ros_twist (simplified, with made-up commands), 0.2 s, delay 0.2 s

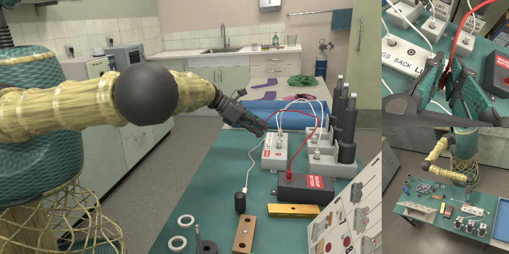R 855 -78 141, 79 -19 -59, -23 -97 1, 13. Camera 571 -953 519, 4 93 -36, 99 -8 -9

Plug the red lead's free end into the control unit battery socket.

twist: {linear: {x: 0.058, y: -0.042, z: -0.014}, angular: {x: -0.07, y: -0.61, z: 0.28}}
gripper: {position: 0.000}
